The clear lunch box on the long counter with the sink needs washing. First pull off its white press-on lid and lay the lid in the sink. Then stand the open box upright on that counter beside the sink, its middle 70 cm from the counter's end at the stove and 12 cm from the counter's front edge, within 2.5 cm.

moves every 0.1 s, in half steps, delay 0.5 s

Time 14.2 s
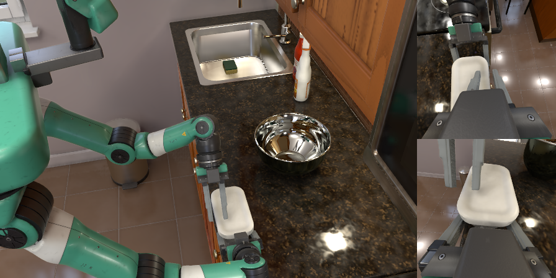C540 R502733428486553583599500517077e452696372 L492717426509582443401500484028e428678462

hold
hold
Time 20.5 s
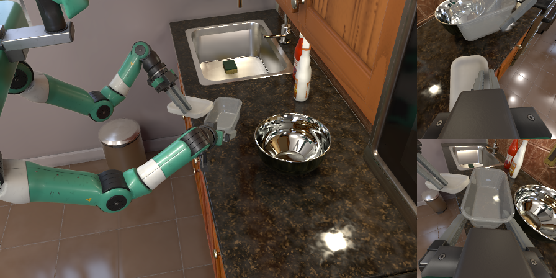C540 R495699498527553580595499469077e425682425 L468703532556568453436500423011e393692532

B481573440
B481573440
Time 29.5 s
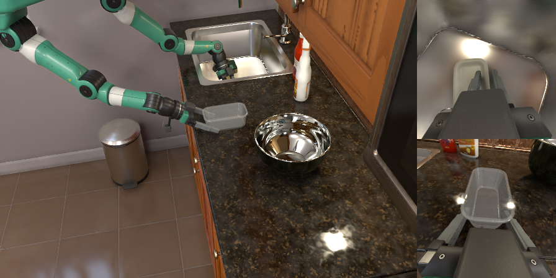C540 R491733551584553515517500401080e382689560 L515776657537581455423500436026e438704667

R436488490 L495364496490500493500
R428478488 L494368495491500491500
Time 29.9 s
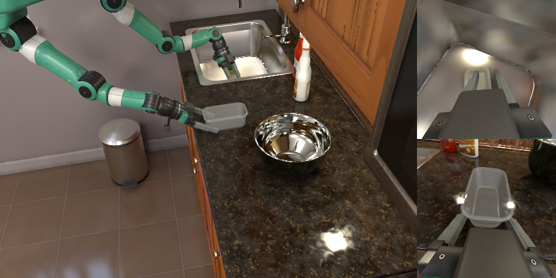C540 R490733551584553515517500401080e381691560 L516758657540578451423499436043e435706667

R446460492 L495418497
R461464494
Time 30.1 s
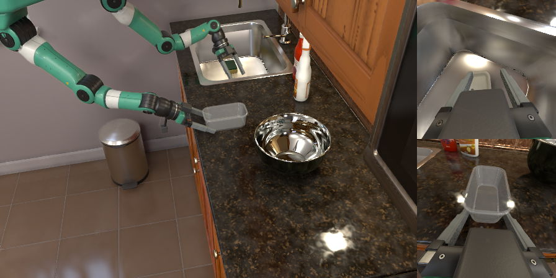C540 R486733550584553515517501401080e377695560 L516747657541576450423499436072e435706668

R478474496
hold
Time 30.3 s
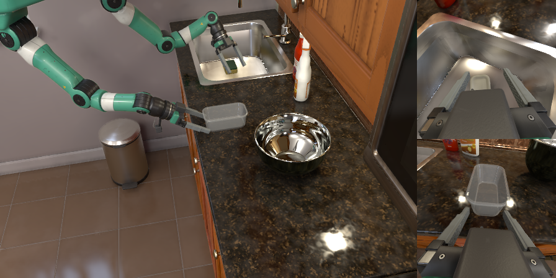C540 R481731549584553515517500401080e372700561 L516737657543574448423500436080e435706668

R496494498 L500498500
hold
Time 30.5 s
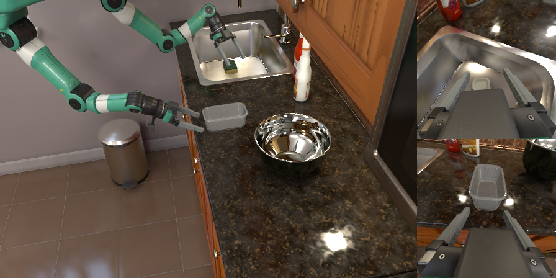C540 R476728548584553515517500401080e368704561 L515727656545572447424500436080e436705669

hold
hold
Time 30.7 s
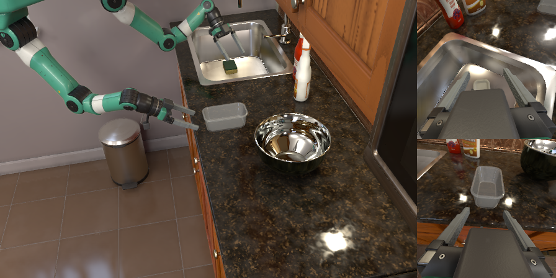C540 R472725548584553515517500401080e365706561 L515723656546571446423500436080e437704670

hold
hold
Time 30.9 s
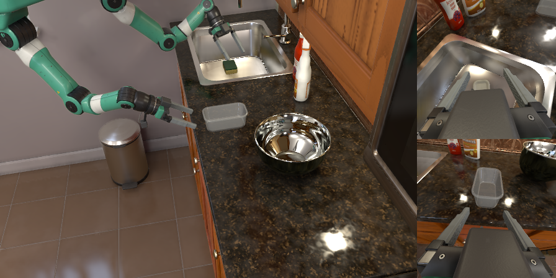C540 R471724547584553515517500401080e365706561 L515722656546571446423500436080e437704670

hold
hold
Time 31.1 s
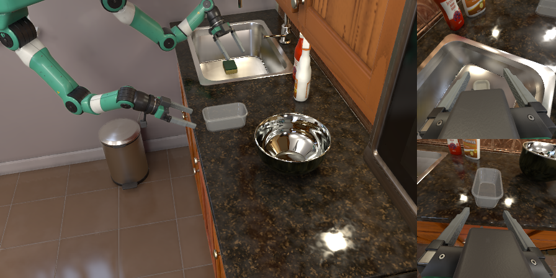C540 R470723547584553515517501401080e365706561 L515722656546571446423500436080e437704670

hold
hold
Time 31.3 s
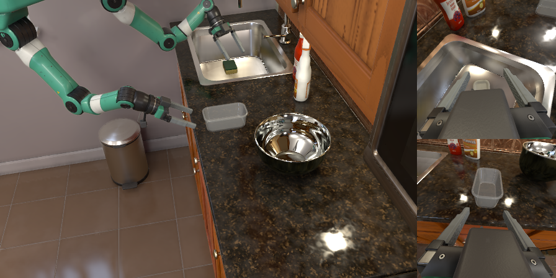C540 R470723547584553515517501401080e365706561 L515722656546571446423500436080e437704670

hold
hold
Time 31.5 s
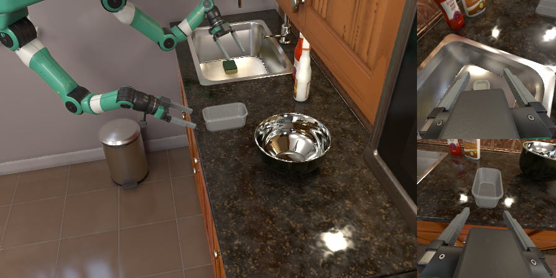C540 R470724547584553515517501401080e365706561 L515722656546571446423500436080e437704670

hold
hold
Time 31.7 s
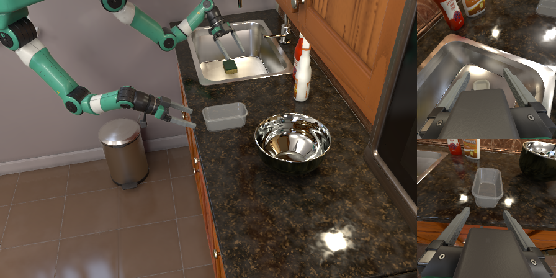C540 R470724547584553515517501401080e365706561 L515722656546571446423500436080e437704670

done
